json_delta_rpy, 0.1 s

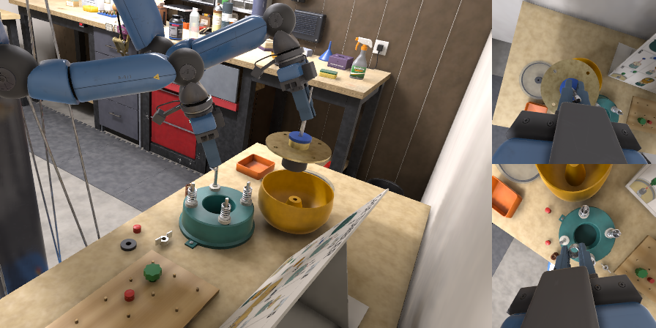R 480 188 166, 23 24 -94, 72 -70 0, 21. L 628 357 279, 49 3 -87, 7 -100 0, 10. Camera 904 -464 572, -40 79 -47, 85 51 12

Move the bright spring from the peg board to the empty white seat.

{"right": {"position": {"x": -3.2, "y": 8.6, "z": -1.9}, "rotation": {"roll": 0.2, "pitch": 0.0, "yaw": 0.6}, "grip": 0.00}, "left": {"grip": 0.00}}
